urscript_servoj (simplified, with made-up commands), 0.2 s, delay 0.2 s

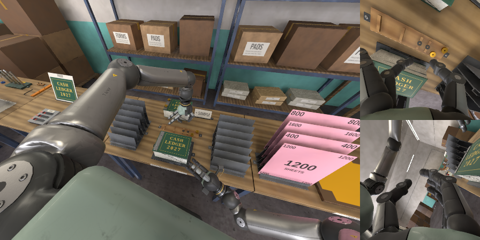R joints 45 30 -126 91 65 37 -143, 344 69 192, 14 90 41, 42 32 -85, 32, tips 0 -27 146, 23 9 146, 0 23 147, -23 23 147. L joints 94 26 -116 70 -69 11 -104, 627 226 141, 0 1 -100, 51 -86 -1, 34, tips 0 30 145, 23 -103 129, 0 -22 146, -23 -102 129. Torso joints 866. Base. Camera 127 32 751, 60 27 -75, 41 -91 0
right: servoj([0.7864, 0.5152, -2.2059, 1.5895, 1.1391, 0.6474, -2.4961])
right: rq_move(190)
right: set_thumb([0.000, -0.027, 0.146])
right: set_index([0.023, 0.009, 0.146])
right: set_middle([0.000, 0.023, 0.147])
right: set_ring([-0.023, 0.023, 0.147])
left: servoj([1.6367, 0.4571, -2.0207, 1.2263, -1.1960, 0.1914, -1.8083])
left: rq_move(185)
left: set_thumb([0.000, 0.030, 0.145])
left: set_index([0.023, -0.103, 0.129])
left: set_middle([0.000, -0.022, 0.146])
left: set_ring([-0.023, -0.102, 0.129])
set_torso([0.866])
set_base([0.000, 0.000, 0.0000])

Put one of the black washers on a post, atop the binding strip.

right: rq_move(191)
right: set_index([0.023, 0.008, 0.146])
right: set_middle([0.000, 0.023, 0.146])
left: servoj([1.5566, 0.3805, -2.0253, 1.1049, -1.1491, 0.1850, -1.7782])
left: rq_move(203)
left: set_thumb([0.000, 0.024, 0.145])
left: set_index([0.023, -0.102, 0.129])
left: set_middle([0.000, -0.019, 0.146])
left: set_ring([-0.023, -0.102, 0.128])
set_base([0.000, 0.000, 0.0001])
